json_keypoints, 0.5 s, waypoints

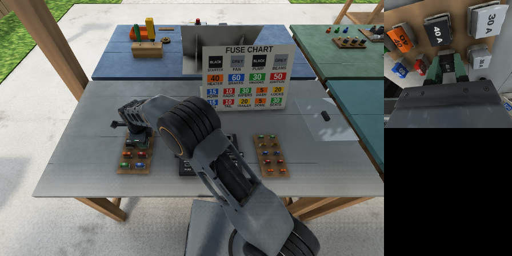R 395 439 39, 1 1 -100, 99 14 1, 27. Base. Head 8 54. Camera 13 177 703, 58 8 -81, 14 -99 0
{"arm": {"points": [394.3, 437.4, 158.5, 372.1, 435.5, 38.3, 418.1, 441.9, 38.7]}, "base": [0.0, 0.0, 0.000], "head": [0.139, 0.939]}

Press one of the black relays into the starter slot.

{"arm": {"points": [395.3, 429.4, 192.7, 386.2, 429.4, 72.7, 406.0, 432.1, 72.8]}, "base": [0.1, 0.0, 0.000], "head": [0.137, 0.939]}
